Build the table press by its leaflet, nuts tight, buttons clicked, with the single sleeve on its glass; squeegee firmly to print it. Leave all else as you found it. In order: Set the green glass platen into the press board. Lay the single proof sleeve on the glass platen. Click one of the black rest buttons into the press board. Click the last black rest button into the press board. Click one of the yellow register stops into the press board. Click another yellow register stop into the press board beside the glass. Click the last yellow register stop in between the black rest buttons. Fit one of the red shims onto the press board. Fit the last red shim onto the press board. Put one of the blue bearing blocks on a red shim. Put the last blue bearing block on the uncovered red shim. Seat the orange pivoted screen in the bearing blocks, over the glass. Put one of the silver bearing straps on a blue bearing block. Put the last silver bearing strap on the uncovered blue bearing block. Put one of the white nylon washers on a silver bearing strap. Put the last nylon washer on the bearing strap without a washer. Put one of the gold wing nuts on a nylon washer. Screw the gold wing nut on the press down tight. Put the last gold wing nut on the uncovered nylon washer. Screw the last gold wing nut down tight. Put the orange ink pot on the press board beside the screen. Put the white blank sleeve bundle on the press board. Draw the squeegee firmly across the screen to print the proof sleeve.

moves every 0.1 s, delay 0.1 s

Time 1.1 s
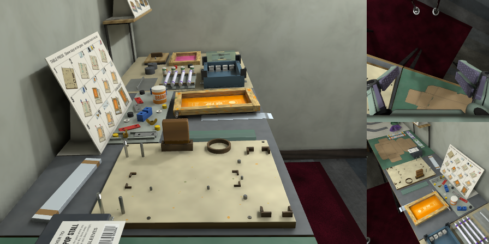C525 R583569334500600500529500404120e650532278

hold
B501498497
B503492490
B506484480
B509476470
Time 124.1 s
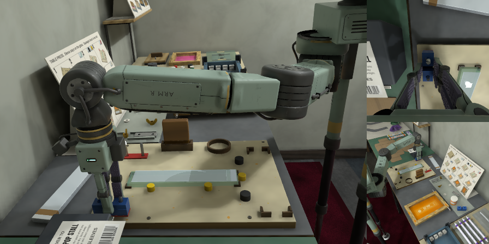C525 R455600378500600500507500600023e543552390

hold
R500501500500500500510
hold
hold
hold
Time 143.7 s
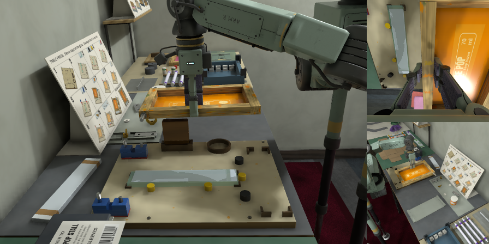C525 R501574430500600498506502600024e574536382

R490499464
R489501462500500500500
R490501464
R491501467
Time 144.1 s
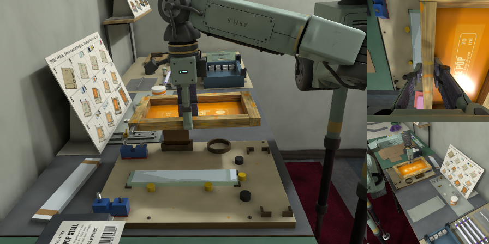C525 R496574411500600498506502600024e577537381

R492501471500500501500
R493502473e504496501
R492506472500500500500e504490503
R492511470
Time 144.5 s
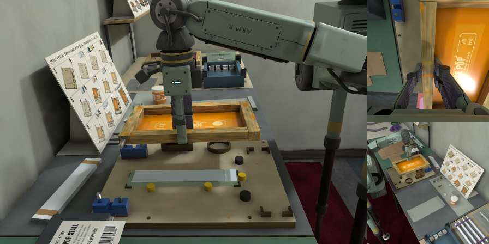C525 R493575398500600497507503600024e578538381

R492523471
R493534474500501500500
R495530482
R497519489
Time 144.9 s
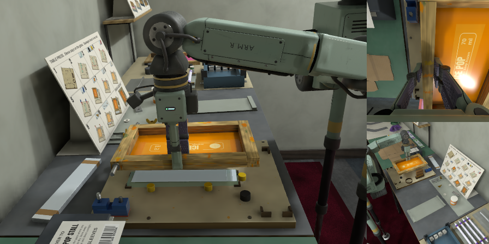C525 R490584385500600496507504600024e578541380

R499512495
R500509499
R500506500
R500503500
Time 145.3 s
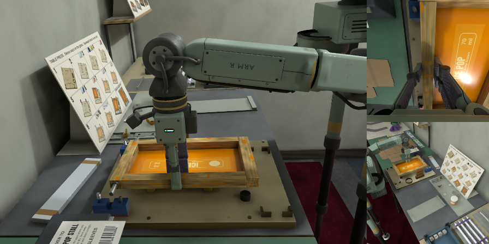C525 R490591382500600496507504600024e579544379

R500500501502500500500
R500499501
hold
hold
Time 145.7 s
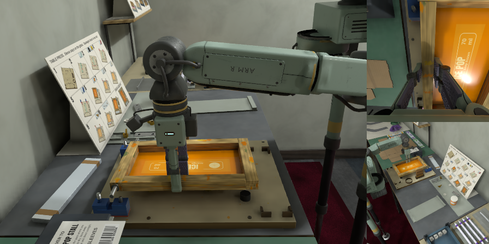C525 R489592382500600497507503600024e579545379

hold
hold
hold
R501499501
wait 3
R499500500500500500500
R499503499
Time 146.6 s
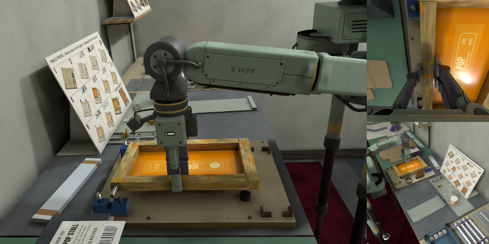C525 R490592383500600497507503600024e579545379

R499506500500500500500
R500508501
R501505502
R501502502
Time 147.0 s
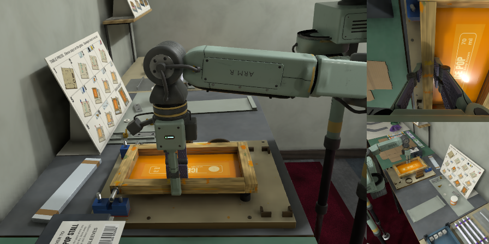C525 R489595383499600496507504600024e579546378

R500505502501500499500
R500509501503500498500
R500509499503500498500
R500506498
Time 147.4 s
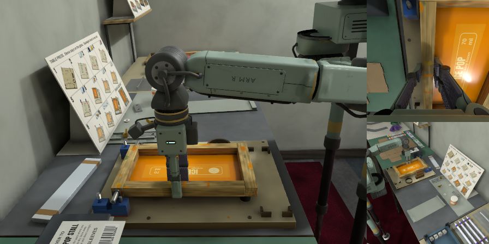C525 R489597383499600499507501600025e579548378

R501504499501500499500
R501505499
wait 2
R501499499500500499500
R501492499499500499500
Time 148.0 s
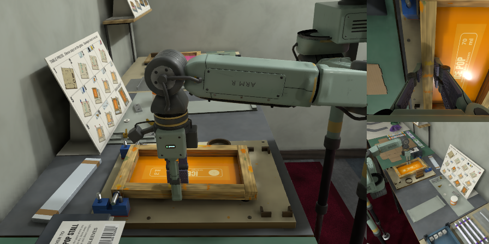C525 R489598383499600500507500600024e579549378

R500486500498500499500
R500483502498500500500
R500484501499500500500
R500488500499500500500
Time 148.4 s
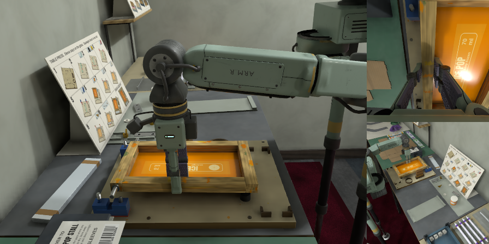C525 R489593383500600497507503600024e579546378

R500493500
R500498500
R500501500
R500502500
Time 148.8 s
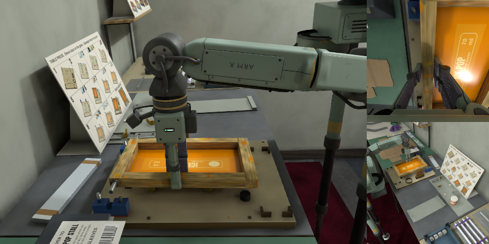C525 R489591383500600496507504600024e579544379

hold
R500500500
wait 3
R501502499
R500504499
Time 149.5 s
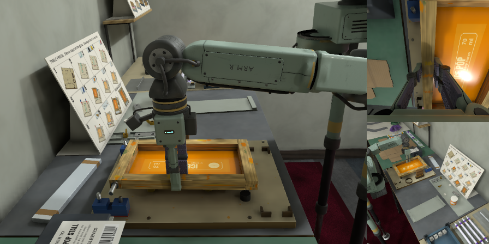C525 R489592383500600496507504600024e578544379

R500507499
R500508500500500500500
R501505502
R501502504501500500500
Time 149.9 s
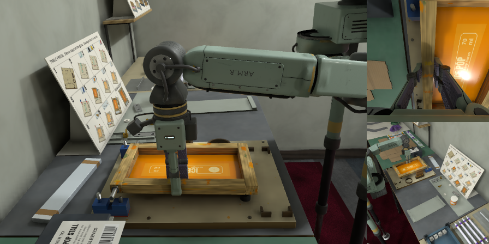C525 R489595382500600496507504600024e579546378

R500504502503500499500
R500508500504500499500
R500509499504500499500
R500506499502500499500
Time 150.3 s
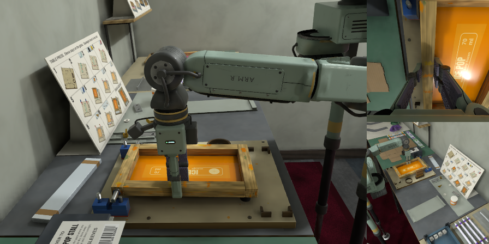C525 R489597383500600499507501600024e579548378

R500504499
R500505499
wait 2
R500499499
R500492499499500499500
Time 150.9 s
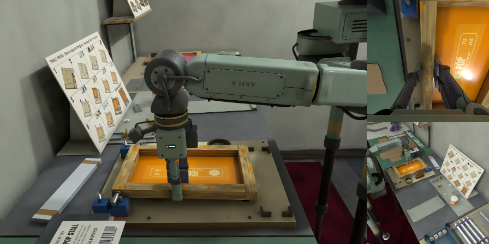C525 R489598383500600501507499600024e579549378

R500486500498500500500
R500483501498500500500
R501485501499500500500
R500488501499500500500
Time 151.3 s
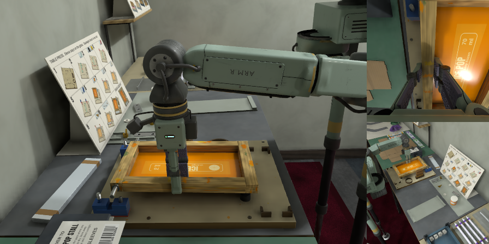C525 R489593383500600497507503600024e579546378

R500493500
R500498500
R500502500
R500502500
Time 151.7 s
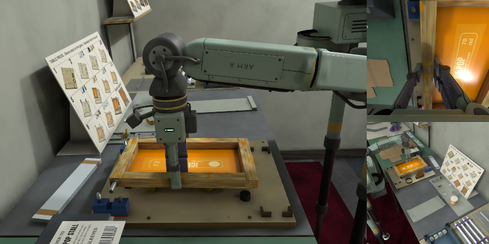C525 R489591383500600496507504600024e579544379

hold
R500500500
hold
hold
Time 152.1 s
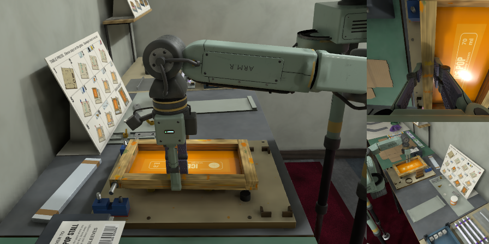C525 R489592383500600496507504600024e579544379

hold
R501501499
R500504498500499500500
R500507499
R500508501
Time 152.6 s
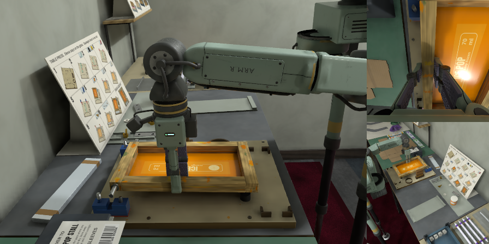C525 R489593382500600495506505600024e579545379

R501505502
R501501503
R500504502502500499500
R500508500504500499500
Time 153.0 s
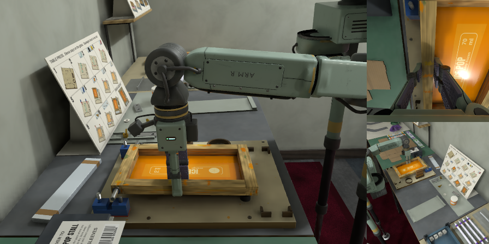C525 R490596383499600495506505600024e579546378

R500509499504500499500
R500506499502500499500
R500504499
hold
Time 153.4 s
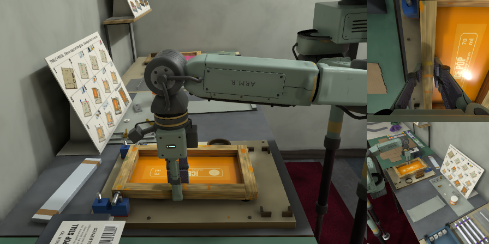C525 R489598383500600500506500600024e579548378

hold
R500498499
R500492499499500500500
R500486500498500500500
R500483501498500500500
R500485501
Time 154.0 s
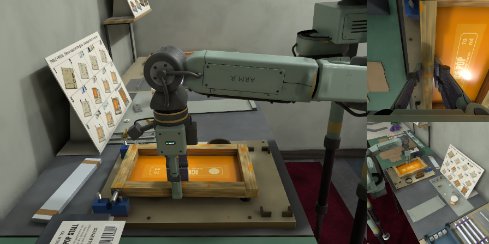C525 R489596383500600498506502600024e579547378

R500488501499500500500
hold
hold
R500501500
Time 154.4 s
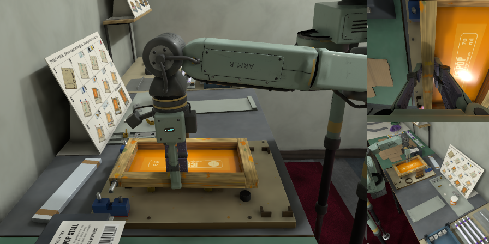C525 R489591383500600495506505600024e579543379

R500502500
hold
R501500500
hold
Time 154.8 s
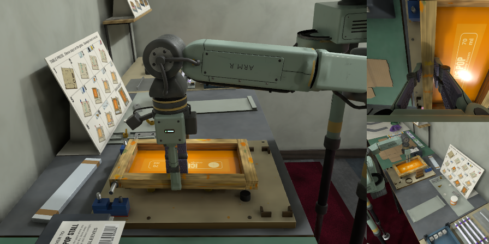C525 R489592383500600496506504600024e579544379

hold
hold
R494500500501501497500
R490501499500501496500
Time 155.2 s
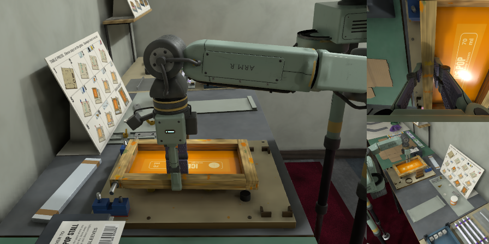C525 R489592383500600496506504600024e579544379

R491502499499500497500
R495503500
R498505501
R500507501
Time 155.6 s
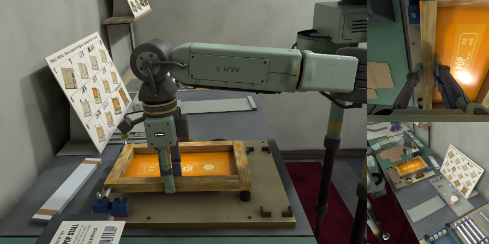C525 R486593383504600494507506600024e573544380

R501505502
R500502503
R500504502502500499500
R500508500503500499500
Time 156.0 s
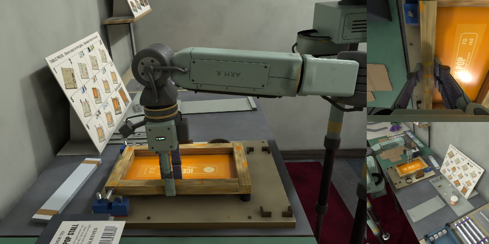C525 R486596383503600495508504600024e574545379

R500509499503500499500
R500507499503499499500
R499504499
R499503499501500499500
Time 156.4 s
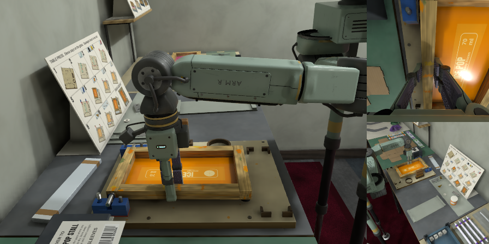C525 R486599383504600500507500600025e574547379

hold
hold
R499500500499500501511
hold
hold
